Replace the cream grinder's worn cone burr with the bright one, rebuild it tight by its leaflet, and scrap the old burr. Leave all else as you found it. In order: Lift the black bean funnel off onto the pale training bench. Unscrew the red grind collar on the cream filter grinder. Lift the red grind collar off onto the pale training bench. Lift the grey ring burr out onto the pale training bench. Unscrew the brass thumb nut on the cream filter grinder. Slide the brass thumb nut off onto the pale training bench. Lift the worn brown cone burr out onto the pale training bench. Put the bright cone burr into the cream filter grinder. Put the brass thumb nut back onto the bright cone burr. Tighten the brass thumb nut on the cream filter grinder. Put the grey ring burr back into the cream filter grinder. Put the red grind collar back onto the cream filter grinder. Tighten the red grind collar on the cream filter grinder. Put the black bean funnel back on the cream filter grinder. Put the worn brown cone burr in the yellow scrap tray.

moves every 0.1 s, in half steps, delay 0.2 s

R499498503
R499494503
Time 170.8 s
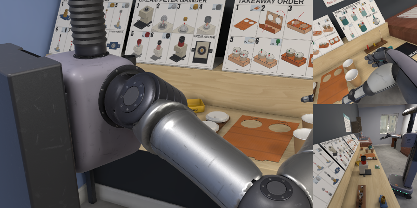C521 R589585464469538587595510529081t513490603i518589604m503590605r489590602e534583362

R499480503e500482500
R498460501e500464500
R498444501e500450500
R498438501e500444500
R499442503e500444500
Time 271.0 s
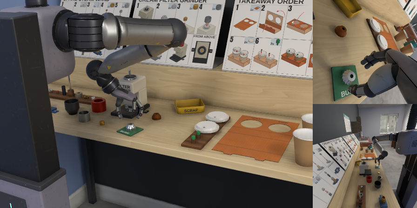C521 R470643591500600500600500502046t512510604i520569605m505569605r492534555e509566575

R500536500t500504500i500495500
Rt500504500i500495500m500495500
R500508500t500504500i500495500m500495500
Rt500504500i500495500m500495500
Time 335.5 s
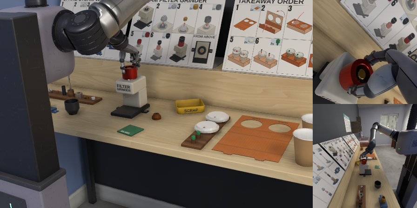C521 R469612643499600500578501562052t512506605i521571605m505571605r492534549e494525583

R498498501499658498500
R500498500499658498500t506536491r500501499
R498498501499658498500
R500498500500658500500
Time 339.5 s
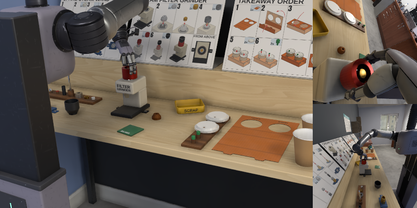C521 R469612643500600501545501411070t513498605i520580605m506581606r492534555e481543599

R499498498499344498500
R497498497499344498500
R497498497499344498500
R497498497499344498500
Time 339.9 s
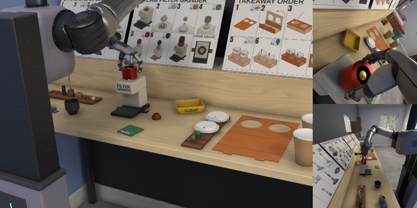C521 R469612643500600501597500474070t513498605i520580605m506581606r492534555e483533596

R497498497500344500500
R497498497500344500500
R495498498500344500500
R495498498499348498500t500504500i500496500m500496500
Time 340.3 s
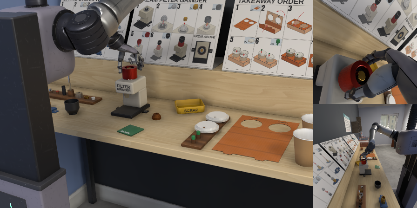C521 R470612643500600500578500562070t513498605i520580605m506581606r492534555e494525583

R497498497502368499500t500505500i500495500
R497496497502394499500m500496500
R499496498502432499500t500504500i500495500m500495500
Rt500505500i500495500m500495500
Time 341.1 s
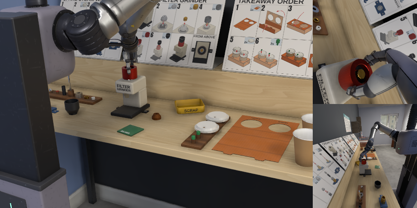C521 R469612643500600500500500600056t513505605i520573605m505573606r492534555e503522570

R498500501500502500500t501532495i499485499m500487497
R498500501500516500500t501535493i499483498m500485496r500500497
R498502501500536500500i499482498m499483496e502516510
R498502501500574500500t502534492r500500498
R498502501500610500500r500500498
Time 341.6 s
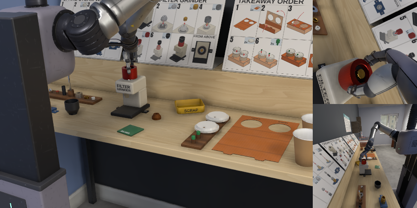C521 R469612642500600500504500600052t512507605i520572605m506571605r492534553e503522570

R499502503500638500500t504534492r500500498
R499502503502652499500
R498502501502656499500r500500498
R498502501501658497500
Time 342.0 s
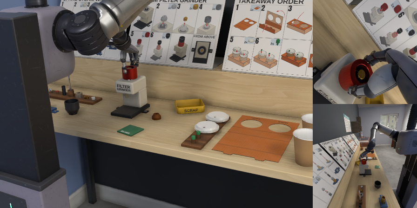C521 R469612643499600500564501577052t512506605i520571605m505571605r492534550e497524580

R498502501499658498500e435544575
R498502501499658498500t505535492m500485497r500501499
R498502501500658500500
R498500501500656500500
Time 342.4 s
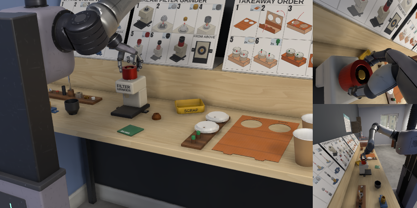C521 R469612643499600500600501504052t511506604i520570605m505570605r492534549e486529592

R498500501500656500500i498484498r500501499
R498500501498658501500
R498502501498658501500
R498502501498658501500
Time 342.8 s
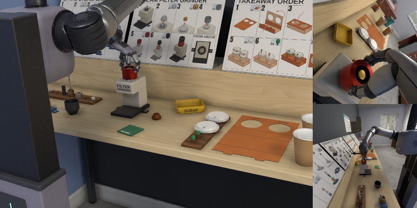C521 R469612643500600501570501429052t511507604i520571605m504571605r492535547e481538598

R498502501498658501500
R498500501500658500500
R501500502498658501500
R501500502498658501500
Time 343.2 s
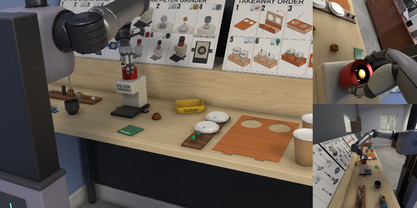C521 R469612642500600501494501400052t513507604i520572605m504571605r492536547e483545598

R501502502498658501500e588506437
R501500502498658501500
R500500500499660503500e604500404
R500500500499656503500t503526496i499486499m500488498
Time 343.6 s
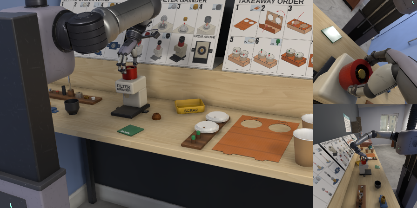C521 R469612643501600501430501429052t513507604i520572605m504571605r492536547e491546594

R500500500502642504500t501509500i500495500m500496500
R500500500502620504500t500499500i500501500m500501500
R500500500502582504500t500498500i500502500m500502500
Rt500497500i500503500m500503500
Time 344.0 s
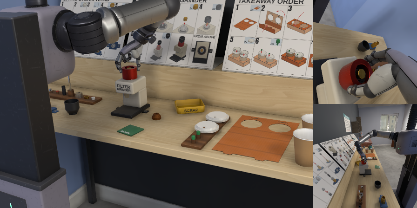C521 R469612643501600500400501508054t513506605i520573605m504573605r492536547e508543576

Rt500496500i500504500m500504500
R498498501t500491500i499510500m500509500r500499504
Rt500494500i500507500m501506500
Rt500497500i500501500m501502500r500499505
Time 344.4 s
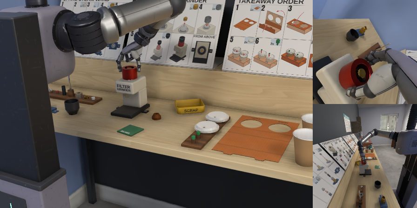C521 R469612643500600501404500527062t513502605i520577605m504576605r492536547e510542573

R497498499500496500500r500499504
R497500499500478500500t500501500r500499504
R497500499499452498500
R496500502499414498500
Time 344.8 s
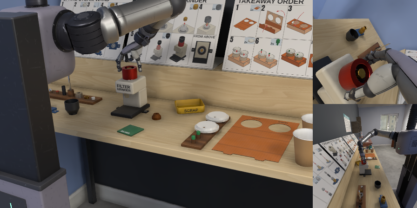C521 R469612643500600501403500525070t513497605i520580606m505580605r492534554e510542573

R496498502499382498500
R496498502500360500500
R496498500500350500500
R496498500498346501500
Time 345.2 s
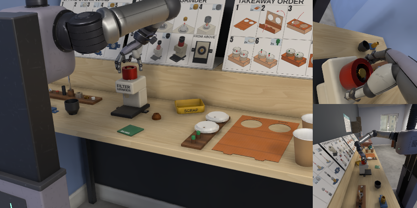C521 R469613643501600501404501472069t513498605i520580606m505580605r492534555e503547583

R495498498497344499500
R497496497497344499500
R497496499499344498500
R497496499499344498500e441468530
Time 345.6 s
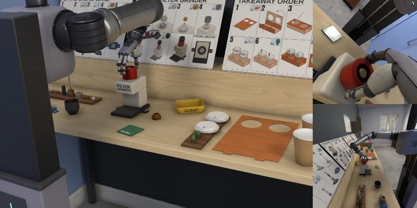C521 R469613643500600501446501416069t513498605i520580606m505580605r492534555e493549593

R498498501501344497500e451444517
R497498499498344496500
R499498498498344496500e480428494
R499498498498344496500
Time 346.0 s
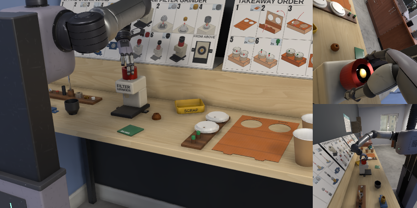C521 R469613643499600501526502403069t513498605i520580606m505580605r492534555e483546599

R501498497499344498500
R499498498499344498500
R498496496499344498500
R497496497499344498500
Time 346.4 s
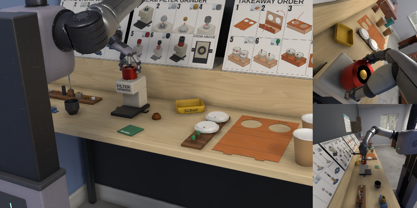C521 R469613643500600501593500464069t513498605i520580606m505580605r492534555e482533596

R497498497497344499500
R495498498497344499500
R495498498500344500500
R497498497500344500500
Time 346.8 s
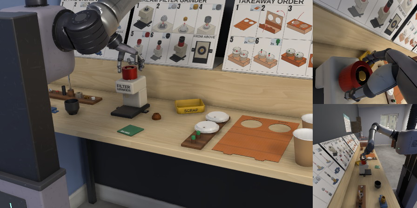C521 R470613643500600500594500535069t513498605i520580606m505580605r492534555e488527589

R496498495500348500500t500504500i500497500m500496500e572494411
R497498497502368499500t500505500i500496500m500495500
R497498497502394499500i500496500
R500498500502432499500t500504500i500496500m500495500
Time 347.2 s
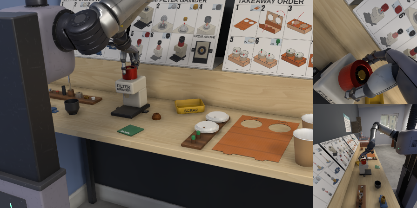C521 R469613643500600499538501593066t513500605i520578606m505578605r492534555e499523577

Rt500504500i500496500m500495500
Rt500504500i500496500m500495500
R498498501t500499500i500496500m500499500
Rt499501500i500501500
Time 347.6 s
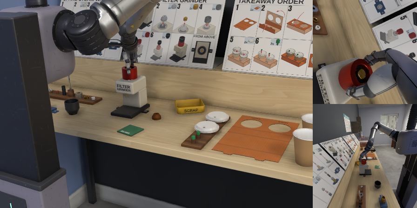C521 R469612643500600500500500600056t513504605i520573606m505573606r492534555e503522570

Rt500514500i499495500m500494499r500500499
Rt501527497i499489500m500488498r500500498
Rt502535493i499483498m500484496r500500497
Rm499484496
R496498502t502534493i499483498m499482496r500500498
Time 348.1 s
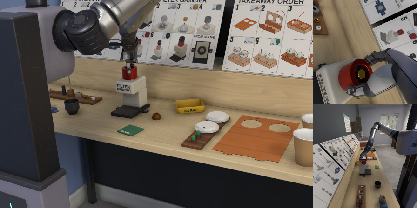C521 R469612643500600500500500600053t513506605i520572606m505572605r492534554e503522570

Rr500500498
Rm500483496r500500498
Rr500500498
hold
Rt503534492r500501498
hold
R496500502500508500500
R496500502500524500500
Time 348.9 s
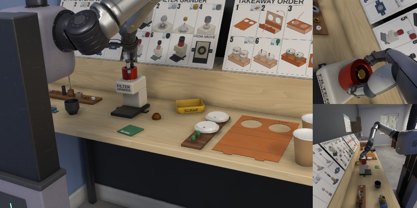C521 R469612643500600500500500600052t513506605i520571605m505571605r492534549e503522571

R496500502500552500500r500501499
R496500502500590500500e484516538
R496500502500620500500
R496500502502638499500
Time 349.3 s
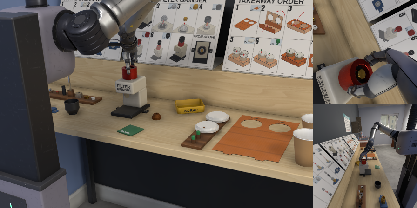C521 R469612643500600500510500599052t512506605i520571605m505571605r492535548e502523571

R496500502502644499500
R496500502501648497500
R498500501501648497500
R498500501499650498500
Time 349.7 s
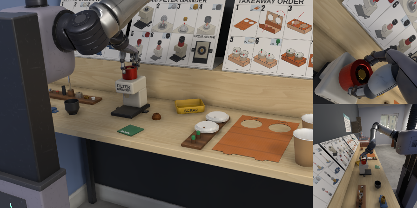C521 R469612643499600500576501565052t511506604i520571605m505571605r492535548e493525584

R498500501499650498500t507535493i498484498r500501499
R496500502500650500500
R496500502500648500500
R496500502500648500500
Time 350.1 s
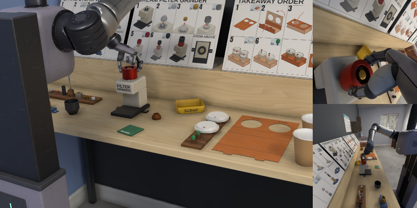C521 R469612643500600500600501492052t511506604i520571605m505571605r492536547e484531594

R496500502499648498500
R496500502497648499500
R497500503498648501500
R499500503498648501500
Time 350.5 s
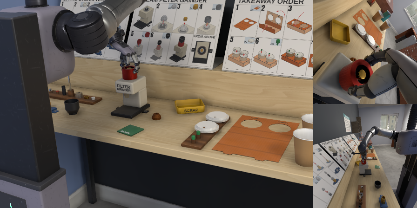C521 R469612642500600501565501424052t512506605i519571605m505571605r492536547e480540599

R499500503500650500500
R499500503500650500500
R501500502500650500500
R501500502498650501500
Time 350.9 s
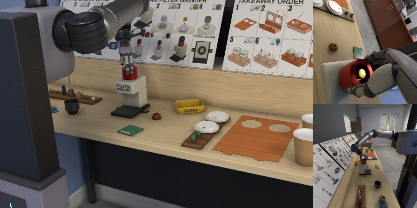C521 R469613642500600501492501400052t514507605i520572605m505571605r492536547e484546598

R501500502499640503500e585508440
R501498502499622503500
R500498500499606503500
R500500500499596503500e564502437
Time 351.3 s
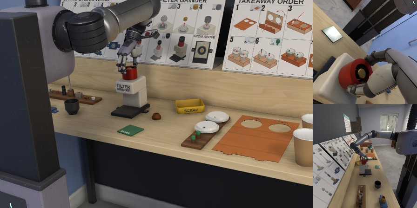C521 R469613643501600501425501433052t513507605i520572605m505571605r492536547e496546590

R498500501499590503500
R498500501501590502500
R499498503501588502500t513533493i496483498m499481496
R499500503501590502500t516533493
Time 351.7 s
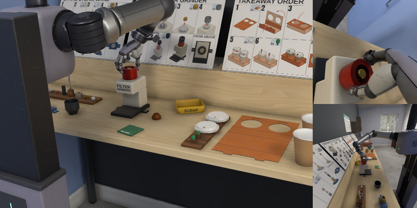C521 R469612642501600500403501477051t506508604i522571605m506572605r492536547e505546581

R499500498499576503500t519532493e531486451
Rt521532492i496482497m499484496
hold
R497498488498512501500t524531492i496481497m499487497
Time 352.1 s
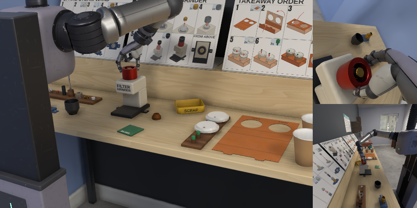C521 R469613644501600501402500520046t503511603i521571605m505567605r492536547e509543574

R496498486
Rt525530492
hold
hold
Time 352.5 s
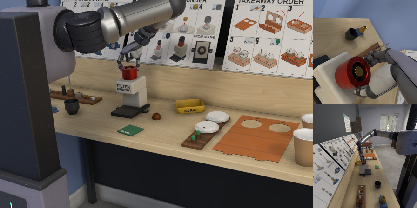C521 R469612645500600501404500526044t502512603i520571605m504566605r492536547e510543573

Rt514516499i498490499m500494499
R497498484t499500500i500500501m501500500
Rt500499500i500502500m500501500
R499496487499500498500t502497500i500503500m500502500
R499494492499490498500t503497500i500503500m500502500
R498492495500472500500t506491501i500507500m501506500r500499502
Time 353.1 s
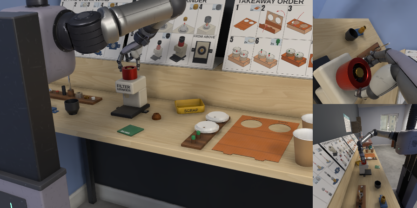C521 R469612644500600500404500527048t499510603i520573606m504569605r492536547e510543573

R497494497500434500500t510483501i500512500m502515500r500499504
R497496499499394498500t510486501i500509500m502517499r500499504
R498498501499366498500t507494500m501508499r500499505
R496498502500352500500i500498500m500500499r500499504
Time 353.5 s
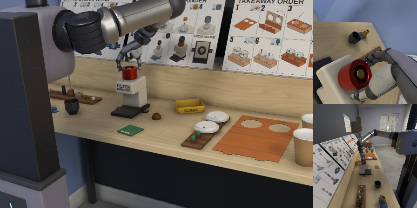C521 R469611643500600501400500509074t507496604i520584606m505581606r492535549e507545577

R496498500498346501500t502502501r500499504
R495498498498344501500m500498501
R495496498497342499500
R495496498497342499500t500501500
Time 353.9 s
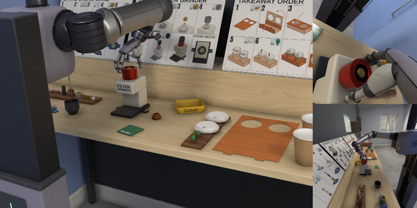C521 R469612643500600501416501445078t512494604i520583606m505585604r492534554e499548588

R496496500499342498500e431470537
R497496499499342498500e440446527
R497496499499344498500
R499498498498344496500e473432499
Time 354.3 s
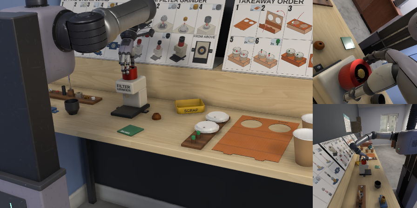C521 R469612643499600501495501400076t512495605i520584605m505584606r492534555e484546598

R499498498498344496500
R499498498499344498500
R499498498499344498500
R498498496499348498500
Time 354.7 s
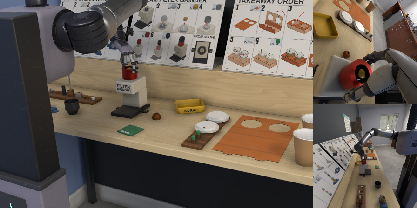C521 R469612643500600501563501423076t512495604i520584605m505584606r492534555e481539598

R497498497499372498500
R497492497499404498500
R497472497500442500500
R493450499501468502500
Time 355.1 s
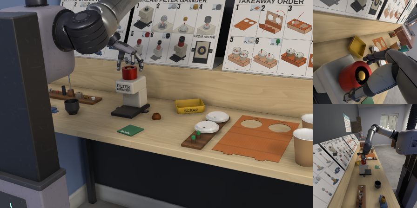C521 R469611643500600501600500499076t512495604i520584605m505584606r492534555e486528592

R471438493510478507500
R445440489520478511500
R423456484527474516500
R413472482532470518500
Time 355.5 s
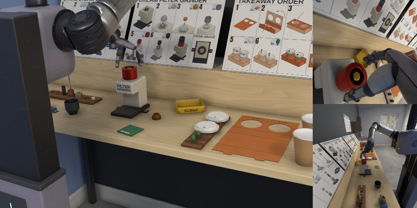C521 R468606643499600502598501519076t512495604i520584605m505584606r492534555e488524588

R408494480533468520500
R410514479533468520500
R410534479533468520500
R410550479533468520500
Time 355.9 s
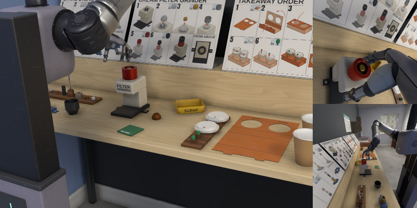C521 R456601641489598516594505534076t512495604i520584605m505584606r492534555e489520584

R410564479535466520500
R410576479535466520500e489568549
R411588478533466520500
R411594478534466522500
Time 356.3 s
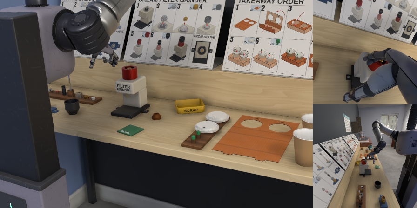C521 R442607638475592531586506550076t512495604i520584605m505584606r492534555e488523587

R411600478534466522500
R414602479534468522500
R423592479530472519500
R435576483524476515500
